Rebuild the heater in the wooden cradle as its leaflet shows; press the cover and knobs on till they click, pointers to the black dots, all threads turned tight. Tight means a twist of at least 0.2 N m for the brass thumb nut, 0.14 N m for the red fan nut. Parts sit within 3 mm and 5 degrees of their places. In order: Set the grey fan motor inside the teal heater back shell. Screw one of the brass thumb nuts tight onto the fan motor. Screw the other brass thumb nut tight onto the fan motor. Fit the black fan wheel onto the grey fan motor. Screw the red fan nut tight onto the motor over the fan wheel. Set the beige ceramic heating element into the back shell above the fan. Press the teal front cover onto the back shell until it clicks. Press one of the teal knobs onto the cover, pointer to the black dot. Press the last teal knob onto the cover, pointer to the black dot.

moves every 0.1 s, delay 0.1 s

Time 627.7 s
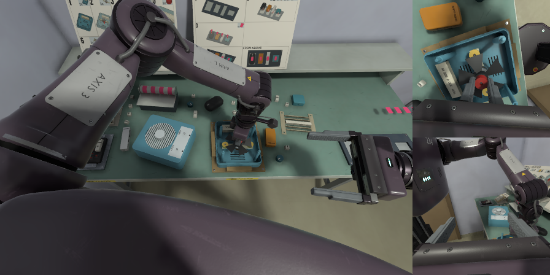C561 R553586284404521519519495598110e621570191 L533657336500600500464500407029e473544319

hold
L498493500
L499482501
L502477503505498494500
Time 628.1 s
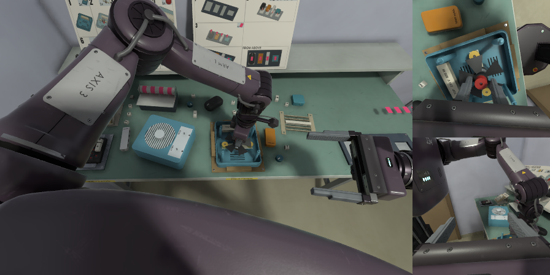C561 R553586285404521519519495598110e620570191 L533655336500600500464500407038e472544320

L506479506512496485500
L510482511516496478500
L513485514516496476500
L515487516516495475540
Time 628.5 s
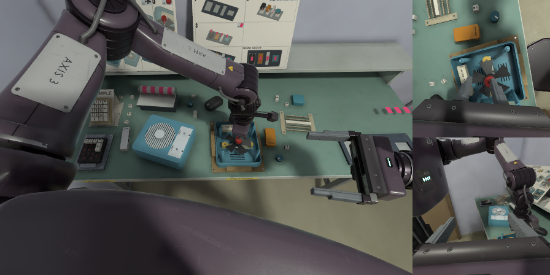C561 R553586285404521519519495598110e621570191 L537646340524595519471525408038e460538322

L516489516516496475540
L514491514514497478540
L510493510511497483540e484517502
L505495506507498490540e487514500
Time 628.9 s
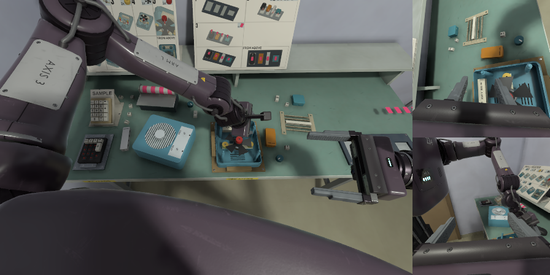C561 R553586285404521519519495598110e621570191 L544642347552576540490552415063e447542324

L501498503503500496532
hold
L499500499500500499500
hold
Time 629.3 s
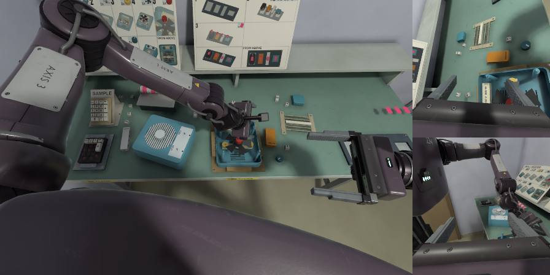C561 R553586285404521519519495598110e621570191 L545641348556570544494556417103e444546324

L498499499
hold
hold
hold
B501497500
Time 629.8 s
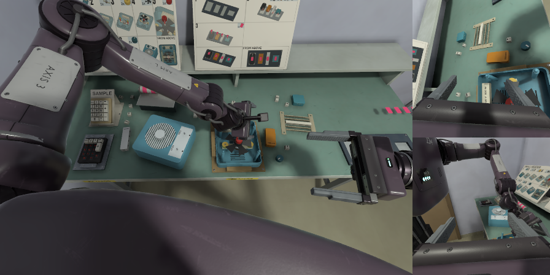C561 R553586285404521519519495598110e621570191 L545641348556570544494556417103e444546324

B506490500
B513479500
B519467500
B524458500
